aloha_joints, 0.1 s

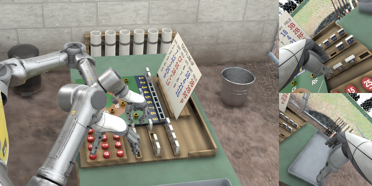R joints 83 88 -35 110 -88 97 -135, 494 -302 1189, 0 0 -100, 100 0 0, 104, tips 9 -10 133, 25 112 135, 7 113 135, -11 113 131. L joints 72 51 -63 121 50 -89 82, 650 114 949, 1 0 -100, -100 -1 -1, 22, tips 15 -31 135, 25 -69 136, 7 -69 135, -11 -43 71. Torso joints 619. Base. Camera 363 -1216 2039, 18 80 -57, 98 -18 5
[1.253, 0.895, -1.103, 2.108, 0.871, -1.557, 1.431, 0.21, 0.015, -0.031, 0.135, 0.025, -0.069, 0.136, 0.007, -0.069, 0.135, -0.011, -0.043, 0.071, 1.440, 1.530, -0.616, 1.927, -1.536, 1.695, -2.365, 1.00, 0.009, -0.010, 0.133, 0.025, 0.112, 0.135, 0.007, 0.113, 0.135, -0.011, 0.113, 0.131, 0.619, 0.000, 0.000, 0.000]

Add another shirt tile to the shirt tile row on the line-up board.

[1.263, 0.849, -1.118, 2.107, 0.865, -1.583, 1.456, 0.21, 0.015, -0.031, 0.135, 0.025, -0.069, 0.136, 0.007, -0.069, 0.135, -0.011, -0.043, 0.072, 1.436, 1.532, -0.616, 1.931, -1.537, 1.690, -2.363, 1.00, 0.009, -0.010, 0.133, 0.025, 0.112, 0.135, 0.007, 0.113, 0.135, -0.011, 0.113, 0.131, 0.620, 0.000, 0.000, 0.000]
